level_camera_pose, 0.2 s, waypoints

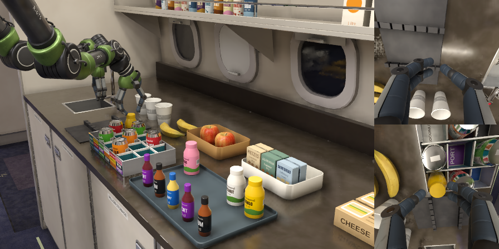R -221 452 1498, -1 100 -1, -85 -1 -53, 40, tips 0 -29 145, 12 28 146, -12 28 146. L -388 453 1713, 0 100 0, -52 0 85, 12, tips 0 15 145, 12 -14 147, -12 -14 146. Base. Camera 579, 0 32 95, 100 1 0
R445613625499600499415499447040t500500500i500500500m500500500 L403613678500600500448500585012t500500500i500500500m500500500 B500500500

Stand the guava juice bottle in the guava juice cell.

R459608606498600499415498448042t500499500i500501500m500501500 L403613678500600499448501585012m500501500
